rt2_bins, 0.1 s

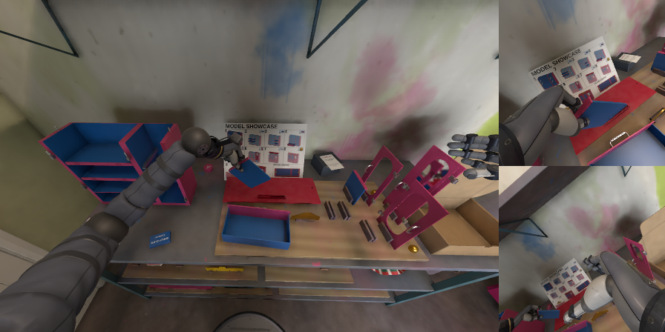R 366 -368 1311, 52 78 -33, 82 -57 -4, 96, tips 15 -12 123, 21 106 124, 4 106 125, -13 107 122, -28 104 102. L 575 42 1075, -5 -36 -93, -98 21 -3, 0, tips 16 -39 124, 24 -52 126, 6 -52 124, -10 -43 56, -22 -42 51. Base. Camera 133 2 1492, 73 2 -68, 3 -100 0

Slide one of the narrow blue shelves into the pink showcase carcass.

0 128 128 128 128 128 128 0 128 128 128 128 128 128 128 128 128 128 128 128 128 128 128 123 136 129 119 134 137 255 128 128 128 128 128 128 128 128 128 128 128 128 128 128 128 128 128 128
